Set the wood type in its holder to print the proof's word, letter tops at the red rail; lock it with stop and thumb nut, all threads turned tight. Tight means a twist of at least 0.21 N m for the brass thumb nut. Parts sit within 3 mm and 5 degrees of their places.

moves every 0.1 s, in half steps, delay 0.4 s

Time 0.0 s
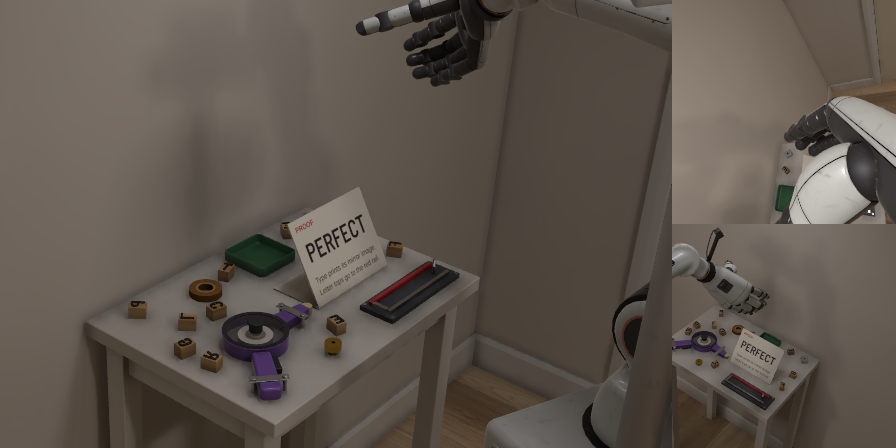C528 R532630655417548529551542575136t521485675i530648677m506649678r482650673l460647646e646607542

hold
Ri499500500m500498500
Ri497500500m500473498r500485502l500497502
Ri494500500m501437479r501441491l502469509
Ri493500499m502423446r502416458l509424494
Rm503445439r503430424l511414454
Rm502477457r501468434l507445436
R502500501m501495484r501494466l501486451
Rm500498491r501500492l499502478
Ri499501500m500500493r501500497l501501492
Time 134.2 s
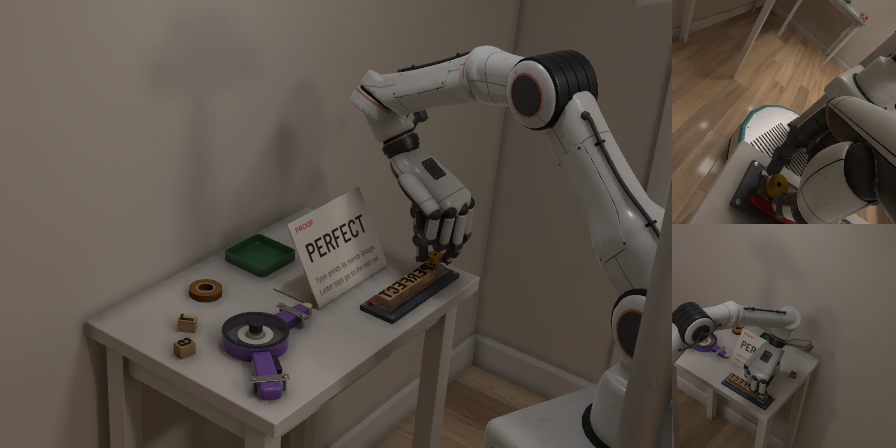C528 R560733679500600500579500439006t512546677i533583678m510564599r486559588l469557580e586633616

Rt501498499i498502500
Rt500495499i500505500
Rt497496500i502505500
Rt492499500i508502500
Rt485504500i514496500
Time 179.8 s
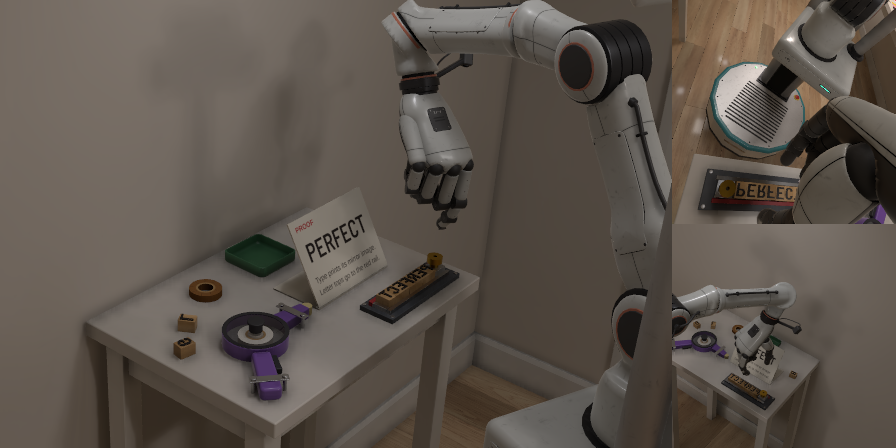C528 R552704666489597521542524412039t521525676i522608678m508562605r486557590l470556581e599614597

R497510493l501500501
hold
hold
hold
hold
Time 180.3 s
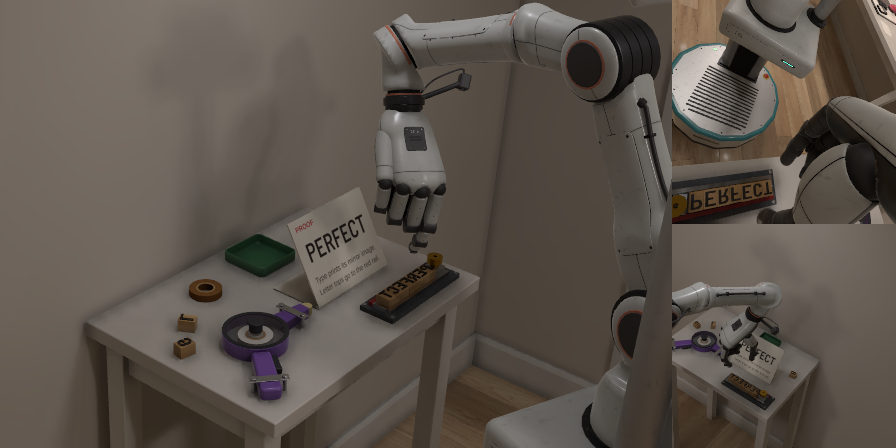C528 R545709655491598519526521406039t521525676i522608678m508562605r486557594l470556584e598613594

hold
hold
hold
hold
hold
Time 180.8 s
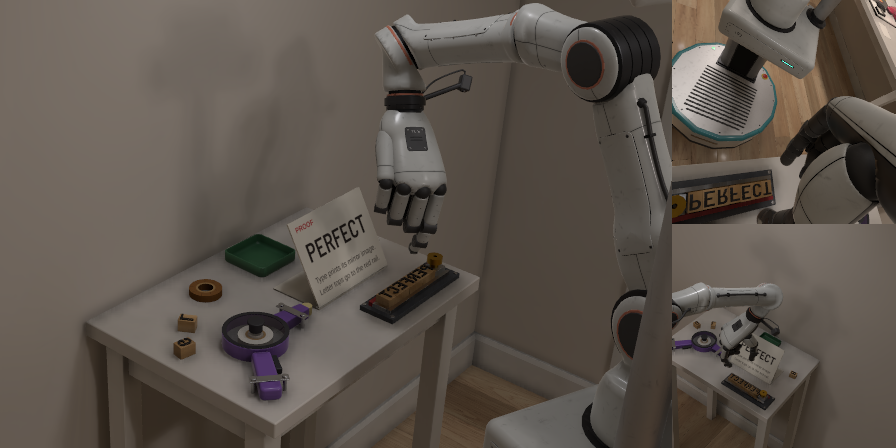C528 R545709655490598518526520406039t521525676i522608678m508562605r486557594l470556584e598613595

hold
hold
hold
hold
hold
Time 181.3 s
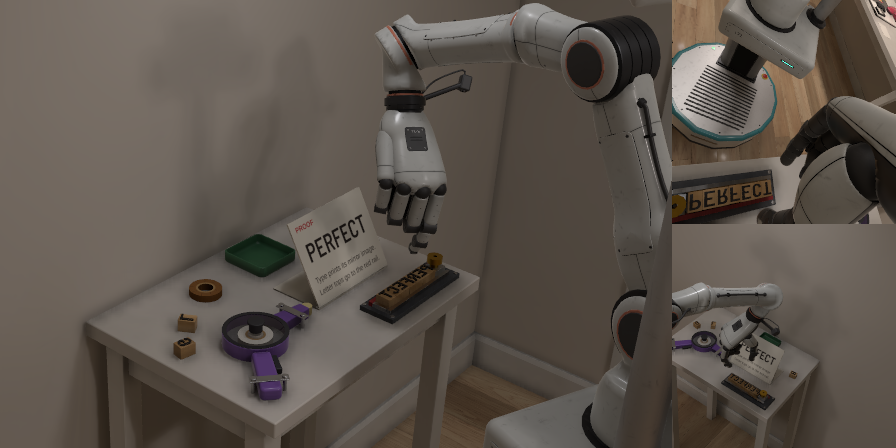C528 R545709655490598518526520406039t521525676i522608678m508562605r486557594l470556584e598613595

done
